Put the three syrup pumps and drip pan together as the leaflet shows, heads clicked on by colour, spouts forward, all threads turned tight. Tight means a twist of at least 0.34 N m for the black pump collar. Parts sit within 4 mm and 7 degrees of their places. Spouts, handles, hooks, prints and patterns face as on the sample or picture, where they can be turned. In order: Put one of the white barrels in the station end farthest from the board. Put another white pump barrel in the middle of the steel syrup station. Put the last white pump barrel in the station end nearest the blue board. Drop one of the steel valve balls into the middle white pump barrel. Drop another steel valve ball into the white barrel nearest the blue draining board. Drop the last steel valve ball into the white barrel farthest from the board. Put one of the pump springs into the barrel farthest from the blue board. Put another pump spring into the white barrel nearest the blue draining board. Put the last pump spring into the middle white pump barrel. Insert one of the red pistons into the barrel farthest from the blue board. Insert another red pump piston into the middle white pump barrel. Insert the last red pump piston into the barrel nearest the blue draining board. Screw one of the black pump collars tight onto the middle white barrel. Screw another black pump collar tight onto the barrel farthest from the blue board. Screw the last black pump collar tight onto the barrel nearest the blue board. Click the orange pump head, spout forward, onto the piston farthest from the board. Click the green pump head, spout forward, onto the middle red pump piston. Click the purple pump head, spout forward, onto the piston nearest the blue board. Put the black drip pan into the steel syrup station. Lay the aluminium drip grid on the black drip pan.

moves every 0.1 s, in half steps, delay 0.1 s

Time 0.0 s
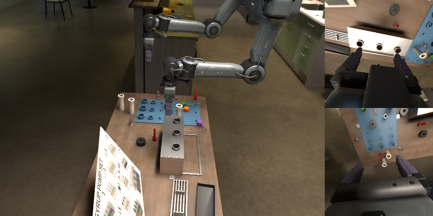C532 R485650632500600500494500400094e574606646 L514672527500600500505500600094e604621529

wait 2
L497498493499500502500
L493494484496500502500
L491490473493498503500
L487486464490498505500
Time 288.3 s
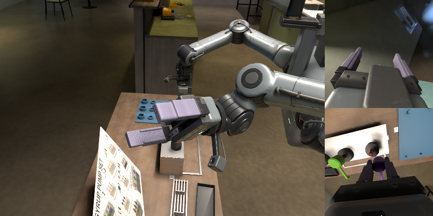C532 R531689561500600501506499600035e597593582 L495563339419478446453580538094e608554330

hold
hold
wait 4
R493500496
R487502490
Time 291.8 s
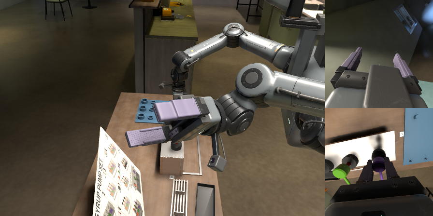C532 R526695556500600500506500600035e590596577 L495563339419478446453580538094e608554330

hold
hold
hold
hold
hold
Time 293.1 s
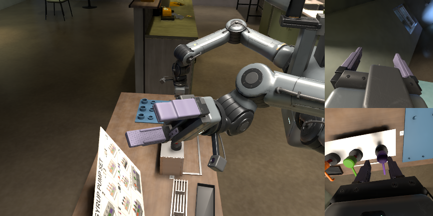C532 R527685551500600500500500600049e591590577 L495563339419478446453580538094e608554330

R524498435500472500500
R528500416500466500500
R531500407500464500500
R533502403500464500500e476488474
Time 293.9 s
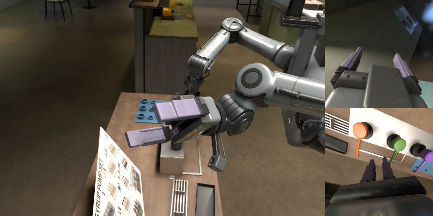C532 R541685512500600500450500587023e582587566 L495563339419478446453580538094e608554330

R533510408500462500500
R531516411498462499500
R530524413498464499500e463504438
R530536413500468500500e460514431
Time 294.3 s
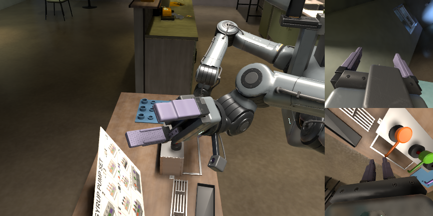C532 R547687495500600500430500572023e576588558 L495563339419478446453580538094e608554330

R529548415500470500500e461528429
R527558418500472500500
R526566422500472500500
R527572425500472500500
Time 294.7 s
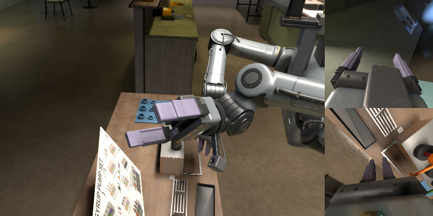C532 R553699476500600500416500554023e567594541 L495563339419478446453580538094e608554330

R526576427498474499500
R523576427498474499500
R522576429499472502500
R524574430499472502500e498564423
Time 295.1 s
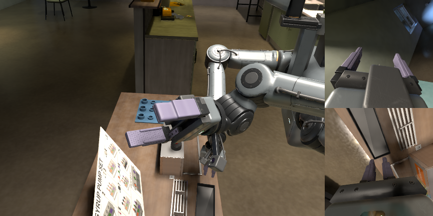C532 R560718458500600500405500532023e562609520 L495563339419478446453580538094e608554330

R523566436499476502500e506580445
R518554448500482500500e512584465
R513540463500486500500e513566480
R508524479499490502500e509540489
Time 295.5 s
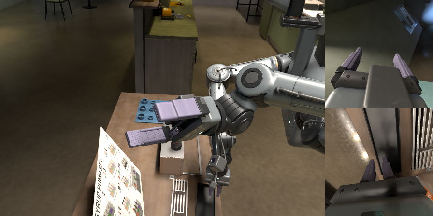C532 R563729447500600500402500519023e563622511 L495563339419478446453580538094e608554330

R504512490e505520496
Re502506501
R500500500
hold
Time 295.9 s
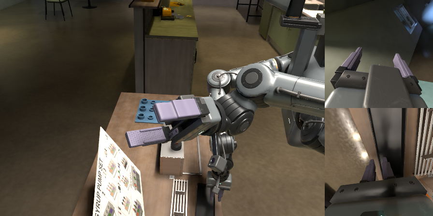C532 R564732445500600500401500516023e565628510 L495563339419478446453580538094e608554330

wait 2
R500506500
R500514500
R501524498
R501530498
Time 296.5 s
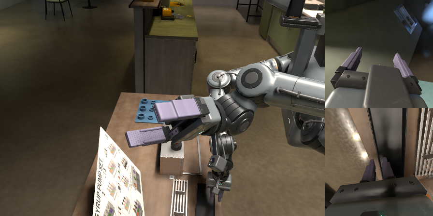C532 R564733445500600500401500516023e565628509 L495563339419478446453580538094e608554330

R500526500e507522497
R502518501e507524504
hold
R500502500
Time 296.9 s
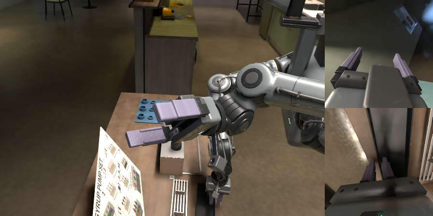C532 R564738445500600500401500516023e566633509 L495563339419478446453580538094e608554330

R498500499
R500500500501500498477
hold
hold
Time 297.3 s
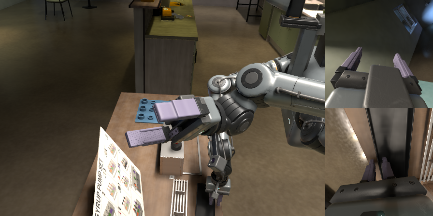C532 R565739445500600500401500516023e566633509 L495563339419478446453580538094e608554330

hold
hold
hold
hold
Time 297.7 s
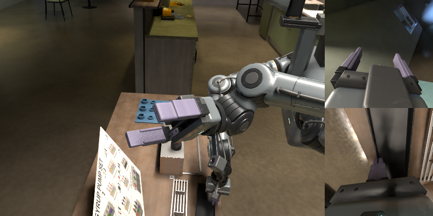C532 R565739445500600500401500516002e566633509 L495563339419478446453580538094e608554330

R498500499
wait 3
R500492500
R501480503
R499468509
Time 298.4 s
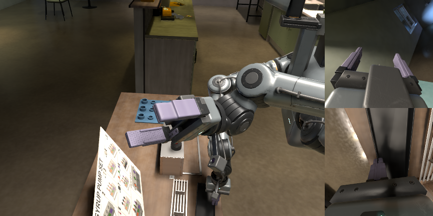C532 R564738445500600500401500516002e566633509 L495563339419478446453580538094e608554330

R502460520
R503470542
R505484564500498500500
R507494584500496500500
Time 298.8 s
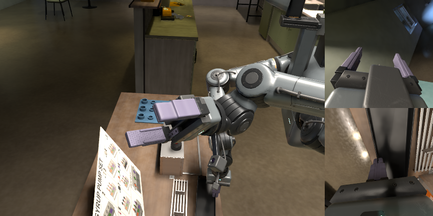C532 R565731451500600500401500516002e565629515 L495563338419478446453580538094e608554330

R507500596
R507500600500498500500
R508500601500496500500
R508500601
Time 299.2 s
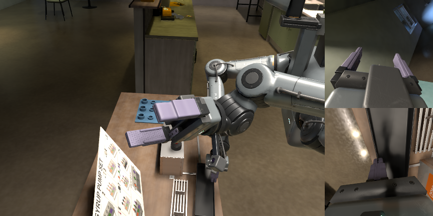C532 R567730475500600500401500512002e567624539 L495563339419478446453580538094e608554330

R507500603500498500500
R507500603500496500500
R508500601
R508500601500498500500
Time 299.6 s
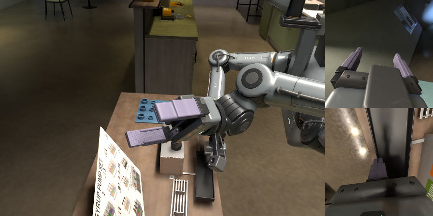C532 R568730498500600500401500510002e575620559 L495563339419478446453580538094e608554330

R508500601500498500500
R507500600500496500500
R507502600500496500500e574496578
R508504599499496502500e582502573
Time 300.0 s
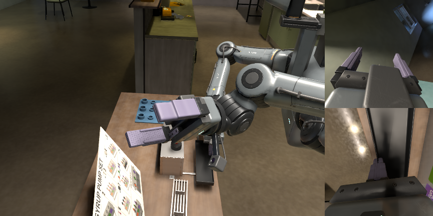C532 R570731520500600500400500507002e589617577 L495563339419478446453580538094e608554330

R508508594e582510562
R507512577500498500500e564510544
R504514559
R501512533
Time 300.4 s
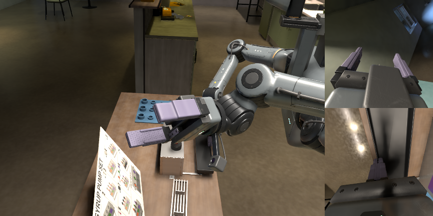C532 R571733538500600500400500506002e603618587 L495563339419478446453580538094e608554330

R501510517
R500506507
hold
hold
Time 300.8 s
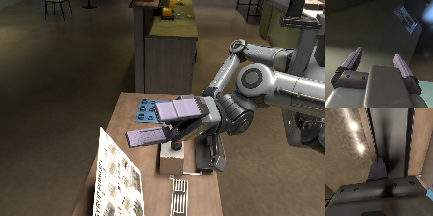C532 R572735540500600500400500506002e605619588 L495563339419478446453580538094e608554330

hold
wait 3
R491500499
R480500497
R464500497497500501500
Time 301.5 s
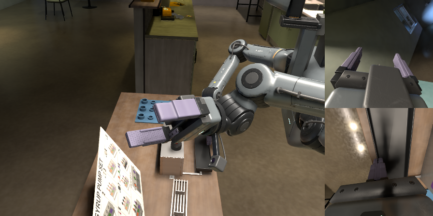C532 R570735540500600500400500506002e603619587 L495563339419478446453580538094e608554330

R449500499
R444500499
R445500497499500502500
R459500498
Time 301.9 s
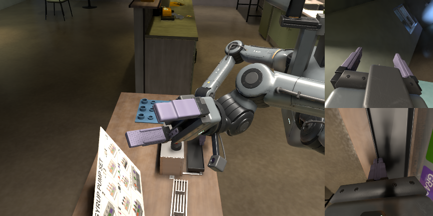C532 R560735539500600499400500506002e599619584 L495563339419478446453580538094e608554330

R475500499
R488504500497500501500
R497508501
R499510502497500501500
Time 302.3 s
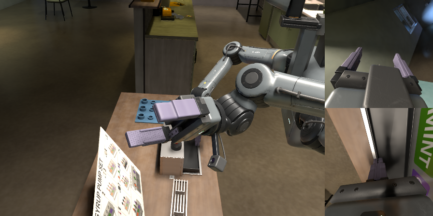C532 R555736539500600498400500505002e596620582 L495563339419478446453580538094e608554330

R499508502497500501500
R501504506
R501502510
R500504507502500501500
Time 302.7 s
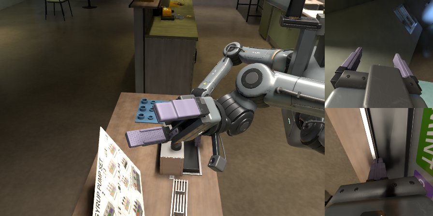C532 R555737540500600497400500505002e596621582 L495563339419478446453580538094e608554330

R501506503504500500500
R501506498504500500500
R502506497
hold
